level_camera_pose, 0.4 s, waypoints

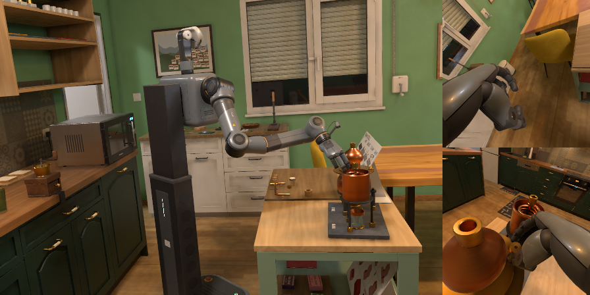R 477 460 1655, 42 91 0, 0 0 -100, 22, tips 17 28 123, 25 66 125, 6 67 124, -14 43 57. L -43 297 2620, 0 100 0, -81 0 -59, 17, tips 17 -23 108, 26 -69 109, 6 -44 75, -13 -40 67. Base. Camera 1464, -2 20 98, 100 8 0
R619615664542591500500500400022t500500500i500500500m500500500r500500500 L489574905500600500419500441017t500500500i500500500m500500500r500500500 B500500500

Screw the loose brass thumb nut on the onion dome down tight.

R619615663530591530571500429026t500499500i500503500m500501500r500499503 Lt500501500r500500499
